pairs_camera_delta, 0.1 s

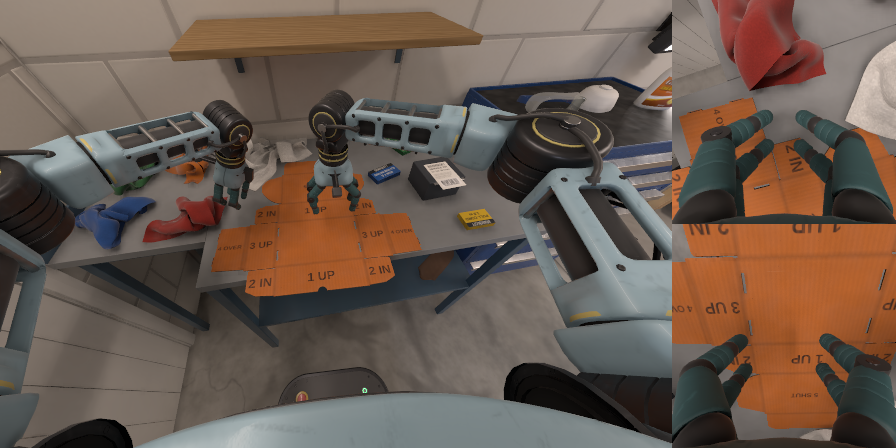R -6 -54 566, 0 61 79, -99 8 -7, 74, tips 19 -45 132, 19 45 131, -19 45 131, -19 -45 132. L -275 -70 603, -31 54 78, 14 -78 60, 23, tips 19 20 131, 19 -19 131, -19 -19 131, -19 19 131. Base. Head -6 52. Camera 513, 0 -62 -79

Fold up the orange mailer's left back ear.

R: position x=+1 y=-2 z=+7 rotation rx=-0.3 ry=+0.0 rz=+0.1 grip=+1 thumb thumb_x=+0 thumb_y=+0 thumb_z=+0 index index_x=+0 index_y=+0 index_z=+0 middle middle_x=+0 middle_y=+0 middle_z=+0 ring ring_x=+0 ring_y=+0 ring_z=+0 | L: position x=+2 y=-2 z=+6 rotation rx=-0.4 ry=-0.1 rz=+0.1 grip=+1 thumb thumb_x=+0 thumb_y=+0 thumb_z=+0 index index_x=+0 index_y=+0 index_z=+0 middle middle_x=+0 middle_y=+0 middle_z=+0 ring ring_x=+0 ring_y=+0 ring_z=+0 | base forward=-7 left=+0 turn_left=+0.5 | head pan=+0.0 tilt=-0.1
